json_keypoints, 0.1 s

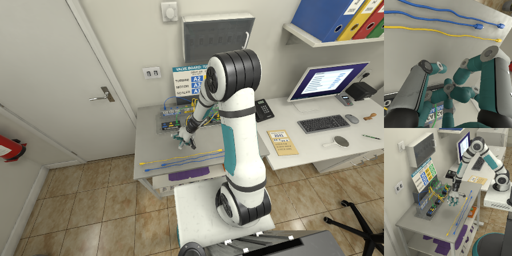R 482 150 953, 9 40 -91, 69 64 35, 27, tips 0 -17 145, 26 -8 108, 16 21 108, -12 16 147, 20 7 93. Base. Camera 14 173 1732, 58 -12 -81, -20 -98 0
{"arm": {"points": [471.1, 102.2, 1062.3, 466.1, 135.3, 944.7, 498.1, 165.1, 961.0], "thumb": [0.0, -17.1, 145.3], "index": [25.8, -8.5, 108.2], "middle": [16.0, 21.4, 107.8], "ring": [-11.5, 16.4, 146.6], "little": [20.5, 6.9, 92.6]}, "base": [0.0, 0.0, 0.000]}

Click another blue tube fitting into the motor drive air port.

{"arm": {"points": [458.0, 108.6, 1048.5, 442.4, 153.9, 936.0, 477.8, 181.0, 951.9], "index": [26.0, -8.2, 108.5], "middle": [16.1, 21.5, 107.7], "ring": [-11.7, 16.6, 146.8], "little": [19.9, 6.5, 93.7]}, "base": [0.0, 0.1, 0.000]}
